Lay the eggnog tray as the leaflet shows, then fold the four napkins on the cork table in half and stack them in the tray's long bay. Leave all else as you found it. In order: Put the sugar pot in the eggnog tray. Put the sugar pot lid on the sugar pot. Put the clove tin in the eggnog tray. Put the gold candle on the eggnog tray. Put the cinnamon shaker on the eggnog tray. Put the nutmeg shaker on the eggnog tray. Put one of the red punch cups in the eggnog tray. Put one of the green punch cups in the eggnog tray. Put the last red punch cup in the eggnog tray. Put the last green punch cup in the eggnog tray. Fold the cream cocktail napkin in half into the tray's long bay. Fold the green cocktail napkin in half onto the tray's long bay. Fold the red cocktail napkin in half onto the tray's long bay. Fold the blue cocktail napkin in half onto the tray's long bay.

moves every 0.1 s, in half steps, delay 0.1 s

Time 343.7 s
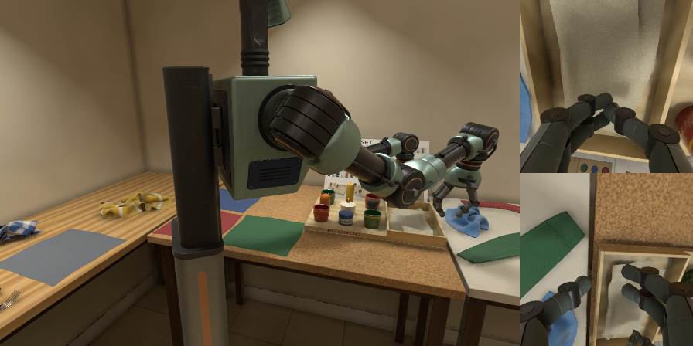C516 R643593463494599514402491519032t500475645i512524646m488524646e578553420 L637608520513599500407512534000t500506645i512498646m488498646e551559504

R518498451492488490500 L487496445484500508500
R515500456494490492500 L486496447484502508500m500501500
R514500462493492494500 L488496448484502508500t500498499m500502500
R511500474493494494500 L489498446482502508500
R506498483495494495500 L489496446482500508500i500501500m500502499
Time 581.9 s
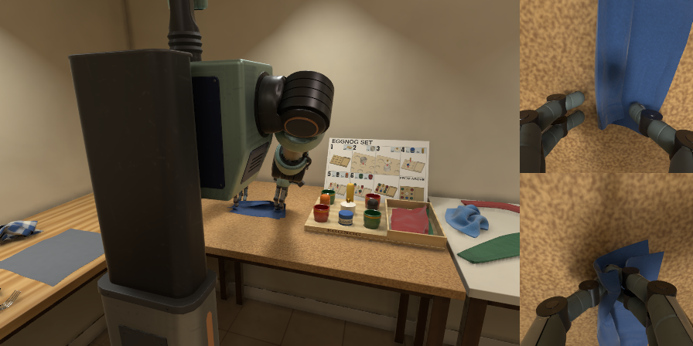C516 R519618546484599502462496408000t500495646i512507648m488509648e521553465 L475618563501600501470501405049t500534646i512468647m488468647e442560489

L501494496502500499500
hold
hold
L499496498502500500500
L499496498502500499500
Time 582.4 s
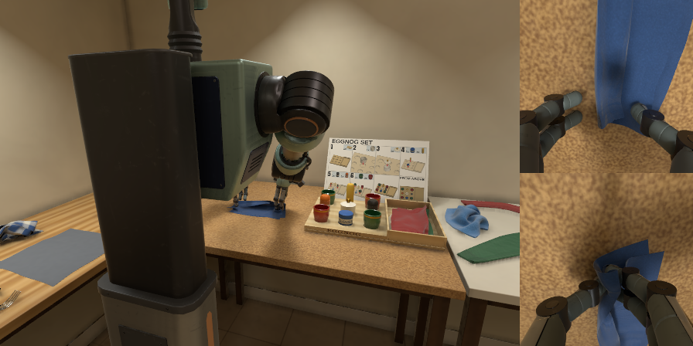C516 R519618546484599502462496408000t500495646i512507648m488509648e521553465 L475617562501600503470503405052t500535646i512466647m488466647e441561488

L499496496502500499500
hold
L500494498
hold
hold
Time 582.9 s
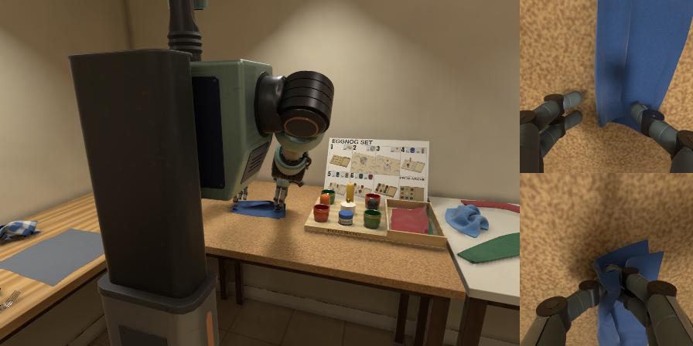C516 R519618546484599502462496408000t500495646i512507648m488509648e521553465 L475617562502600504470505405052t500535646i512466647m488466647e441562487

L499498496
hold
hold
L499502498
L499506496
L497510495
